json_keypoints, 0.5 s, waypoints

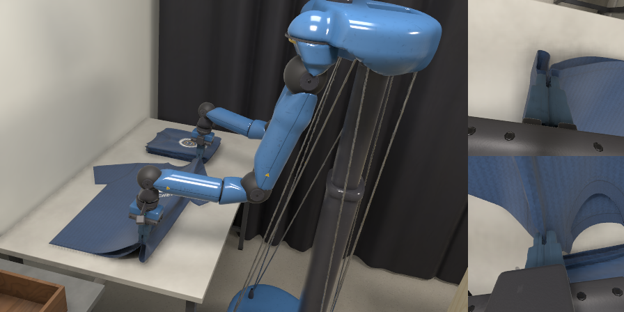R 496 -300 106, 8 0 -100, 100 0 8, 4. L 493 315 106, 8 0 -100, 100 0 8, 4. Base. Camera 62 1271 945, 15 -88 -45, -97 -22 10
{"right": {"points": [486.0, -300.1, 226.1, 484.3, -299.9, 105.5, 507.8, -299.8, 107.5]}, "left": {"points": [482.9, 314.3, 225.5, 504.6, 314.7, 106.8, 480.5, 314.6, 104.9]}, "base": [0.0, 0.0, 0.000]}

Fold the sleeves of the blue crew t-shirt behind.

{"right": {"points": [518.9, -301.2, 291.9, 517.7, -301.0, 171.3, 541.3, -300.9, 173.4]}, "left": {"points": [515.4, 316.0, 291.1, 537.9, 316.3, 172.6, 513.4, 316.3, 170.5]}, "base": [0.0, 0.5, 0.000]}
